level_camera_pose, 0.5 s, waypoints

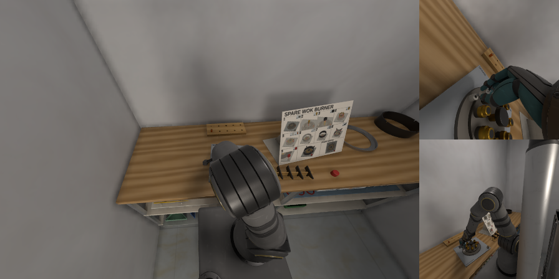R 54 623 417, 10 99 9, -4 -8 100, 2, tips 12 31 104, 21 46 105, 5 46 105. Base. Camera 694, 0 76 65, 100 0 0
R513656354510599509496492600002t500500500i500500500m500500500 B500500500

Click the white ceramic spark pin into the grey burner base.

R513658354510599509496492600000t503518493i497491496m500492496 B500501500
